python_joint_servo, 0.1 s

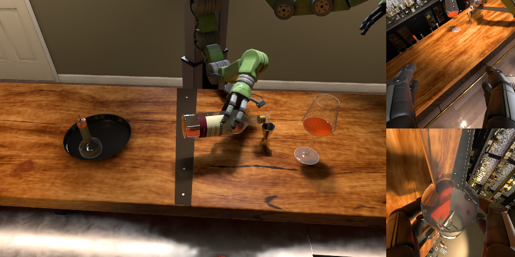R joints 19 9 37 87 -13 -100 40, 562 -543 1223, 32 -84 -44, 54 -22 81, 57, tips 19 -39 146, 18 34 146, -18 40 146, -18 -42 147. L joints 23 50 42 35 120 -148 69, 673 224 1345, 27 -75 -60, -95 -12 -28, 126, tips 18 74 147, 18 -74 147, -18 -74 147, -18 74 147. Torso joints 824. Camera 1018 -1071 1851, -56 48 -68, 66 75 -1
right.servo_j([0.325, 0.160, 0.637, 1.527, -0.235, -1.748, 0.706])
right.gripper.move(0.057)
right.move_thumb(0.019, -0.039, 0.146)
right.move_index(0.018, 0.034, 0.146)
right.move_middle(-0.018, 0.040, 0.146)
right.move_ring(-0.018, -0.042, 0.147)
left.servo_j([0.394, 0.880, 0.726, 0.603, 2.099, -2.582, 1.204])
left.gripper.move(0.126)
left.move_thumb(0.018, 0.074, 0.147)
left.move_index(0.018, -0.074, 0.147)
left.move_middle(-0.018, -0.074, 0.147)
left.move_ring(-0.018, 0.074, 0.147)
torso.move(0.824)

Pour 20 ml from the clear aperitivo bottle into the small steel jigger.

right.servo_j([0.320, 0.161, 0.639, 1.528, -0.245, -1.751, 0.699])
right.gripper.move(0.042)
right.move_thumb(0.019, -0.008, 0.138)
right.move_index(0.018, -0.006, 0.131)
right.move_middle(-0.018, -0.003, 0.132)
right.move_ring(-0.018, 0.002, 0.133)
left.servo_j([0.396, 0.878, 0.728, 0.604, 2.101, -2.583, 1.205])
